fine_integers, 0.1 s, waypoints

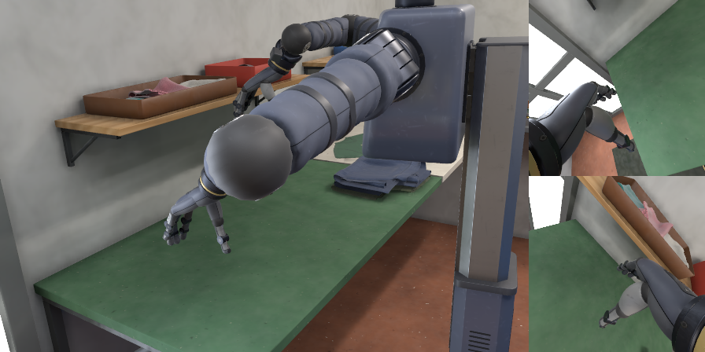R 452 -132 373, 0 0 -100, 100 8 0, 96, tips 15 -12 123, 21 106 124, 4 106 125, -13 106 121, -27 103 103. L 399 262 213, 0 0 -100, -99 15 0, 96, tips 15 12 123, 21 -106 124, 4 -107 126, -13 -107 122, -27 -102 104. Base. Camera -109 1018 647, 41 -85 -32, -91 -42 -5
45242,-13190,37273,21349,23046,16,9600,1505,-1195,12310,2149,10589,12400,387,10634,12522,-1272,10645,12150,-2730,10267,10314,39941,26201,21323,20416,-23838,7,9600,1474,1185,12311,2116,-10585,12413,353,-10653,12557,-1289,-10660,12195,-2732,-10158,10374,0,0,0

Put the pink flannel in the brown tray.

43489,-12881,30507,21141,23239,11,9516,1518,-1210,12311,2139,10629,12459,395,10682,12515,-1266,10666,12144,-2763,10471,10180,39934,26215,21307,20415,-23836,7,9509,1483,1219,12313,2109,-10579,12415,359,-10677,12553,-1281,-10655,12200,-2796,-10426,10207,0,0,3
